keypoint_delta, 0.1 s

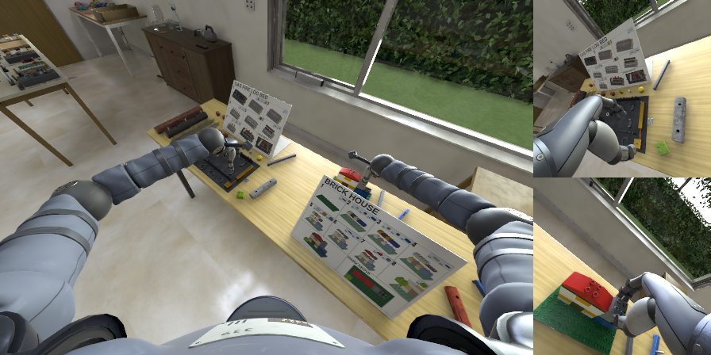R 442 658 515, 2 100 1, 60 -2 80, 26, tips 15 26 124, 23 67 125, 7 67 125, -10 43 56, -22 42 51. L -131 549 518, 0 100 0, -11 0 -99, 54, tips 15 -12 124, 24 -81 126, 6 -81 125, -10 -40 66, -21 -39 60. Base. Head 0 52. Camera 767, 0 78 62, 100 0 0

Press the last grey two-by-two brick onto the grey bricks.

R500498500498499497503499504t500498500i500502500m500502500r499499500l500500500 L500500501500500495501500504t500500500i500499500m500500500r500500499l501499500 B500500500
